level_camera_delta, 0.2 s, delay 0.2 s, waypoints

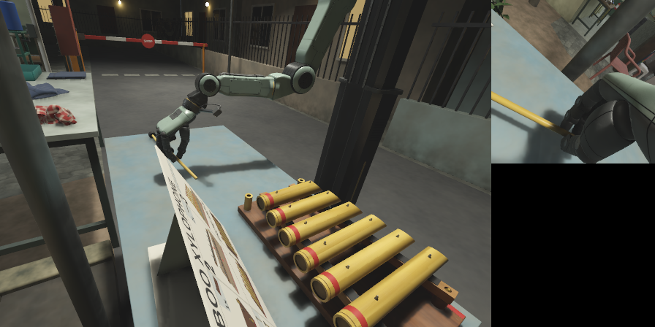R -211 380 720, -3 100 5, -82 0 -57, 5, tips 20 42 149, 31 65 150, 9 68 150, -14 51 68. Base. Camera 463, 4 48 88, 100 -9 0

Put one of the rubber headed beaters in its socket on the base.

R500496500500499500495t501511497i498494498m499496498r500500500 B500500500
